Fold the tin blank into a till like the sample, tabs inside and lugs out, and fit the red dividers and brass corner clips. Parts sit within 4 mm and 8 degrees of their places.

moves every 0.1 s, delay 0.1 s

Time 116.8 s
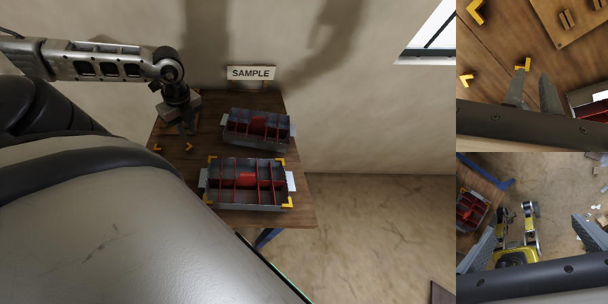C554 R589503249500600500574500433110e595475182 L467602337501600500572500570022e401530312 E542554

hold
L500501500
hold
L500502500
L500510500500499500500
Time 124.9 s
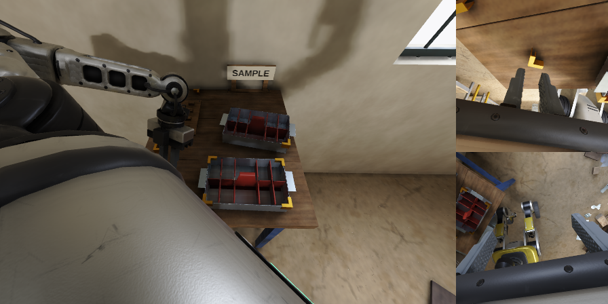C554 R589504249500600500574500433110e595475182 L457603309478587456590500456022e404529316 E542554

L499510502
L498521502
L498524501
L499521501
L500512500
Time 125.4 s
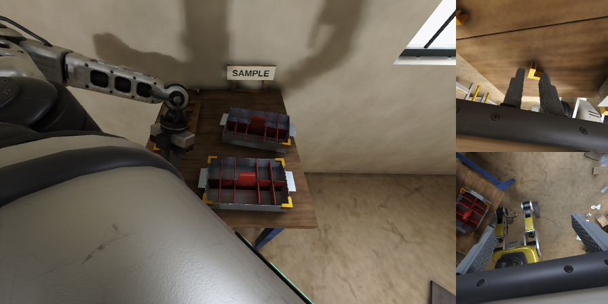C554 R589504249500600500574500433110e595475182 L457611310478587456590500456022e407530320 E542554

L500504500
hold
L500500500500500500478
hold
hold
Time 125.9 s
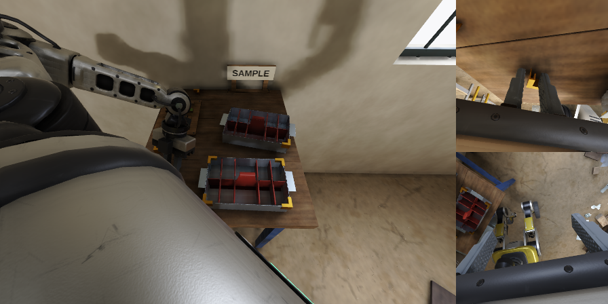C554 R589504249500600500574500433110e595475182 L457613310478587456590500456007e408530320 E542554

hold
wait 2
L500487500
L501473502
L507463507
L515461515
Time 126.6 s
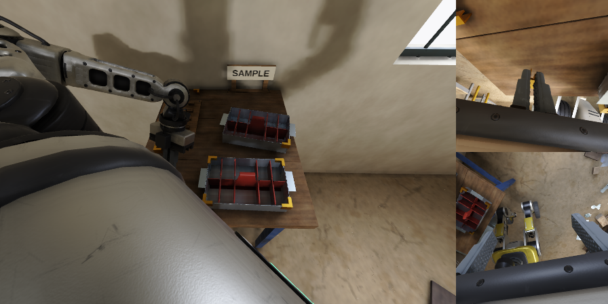C554 R589504249500600500574500433110e595475182 L458604311479587456590500456007e405529318 E542554

L526472528499499500500
L536486538499497500500
L542495543500492500500e539494534
L543498543501488500500e540493530
L542498543501487500500e541494524
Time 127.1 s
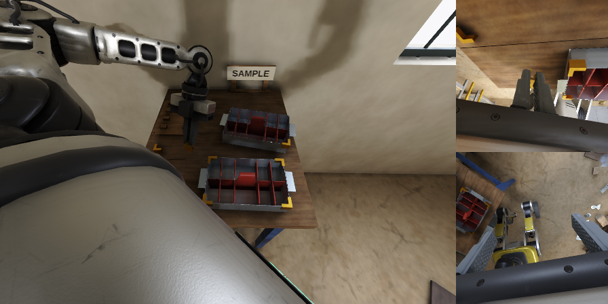C554 R589504249500600500574500433110e595475182 L476596330483587453594500466007e421527331 E542554

L542498543500488500500e542496521
L540498541500491499500e543496519
L536498538501495499500e542499516
L528498530501498500500e536500511
L519500520
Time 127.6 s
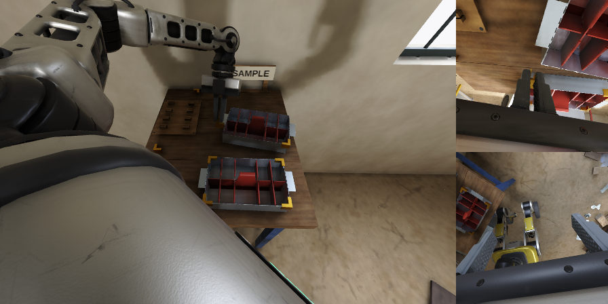C554 R589504249500600500574500433110e595475182 L495594350489587451598500479007e443526340 E542554

L510501511
hold
hold
hold
hold
L497508490
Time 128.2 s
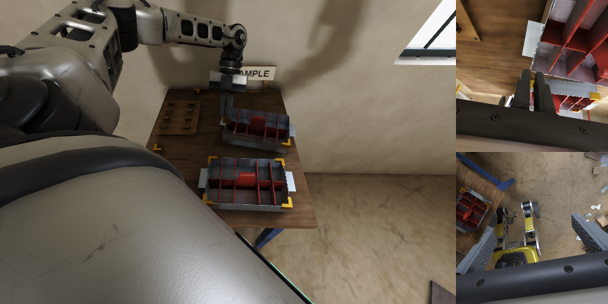C554 R589504249500600500574500433110e595475182 L498595353489587452598500479007e446526341 E542554

L495515481
L495519482
L497518490
L501512497
L503505501
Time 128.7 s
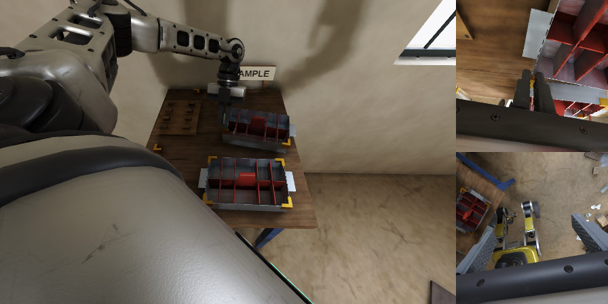C554 R589504249500600500574500433110e595475182 L496602347489587452598500479007e443529340 E542554

L503504501
L500507500
L500508500
L499508500
hold
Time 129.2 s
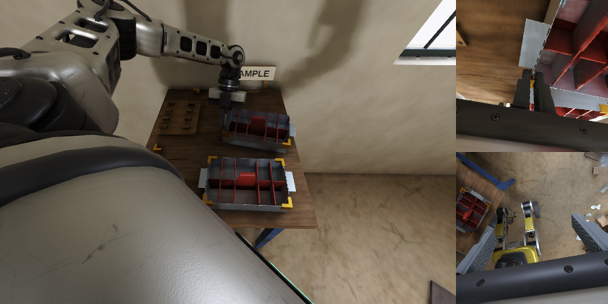C554 R589504249500600500574500433110e595475182 L497605347489587452598500479007e445530341 E542554

hold
hold
L500502500500500500511
hold
hold
